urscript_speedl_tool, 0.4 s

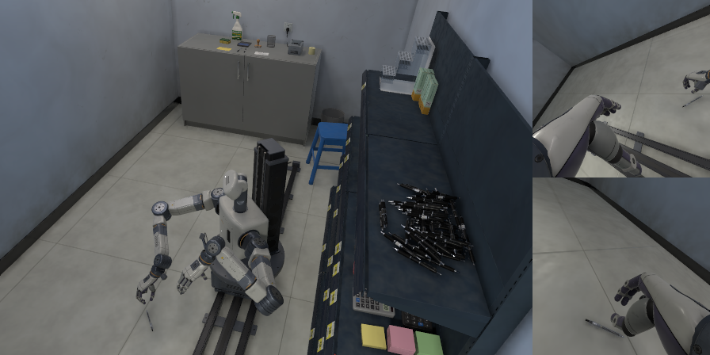R -519 1692 1213, 7 96 -26, -90 -5 -44, 21, tips 15 29 124, 24 65 125, 6 65 125, -10 40 66, -21 39 60. L -238 1330 1051, 0 100 0, 87 0 49, 96, tips 15 12 123, 21 -106 124, 4 -106 125, -13 -107 122, -28 -104 102. Base. Camera 1890, 4 58 81, 100 -6 0

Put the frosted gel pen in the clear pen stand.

speedl(in_tool([-0.147, -0.017, 0.157, -0.01, -0.50, -0.05]), a=5) # right
rq_move(198) # right
set_thumb([0.000, 0.000, 0.000]) # right
set_index([0.000, 0.000, 0.000]) # right
set_middle([0.000, 0.000, 0.000]) # right
set_ring([0.000, 0.000, 0.000]) # right
set_little([0.000, 0.000, 0.000]) # right
speedl(in_tool([0.000, 0.000, 0.000, 0.00, 0.00, 0.00]), a=5) # left
rq_move(0) # left
set_thumb([0.000, 0.000, 0.000]) # left
set_index([0.000, 0.000, 0.000]) # left
set_middle([0.000, 0.000, 0.000]) # left
set_ring([0.000, 0.000, 0.000]) # left
set_little([0.000, 0.000, 0.000]) # left
set_base([0.000, 0.000, 0.000])
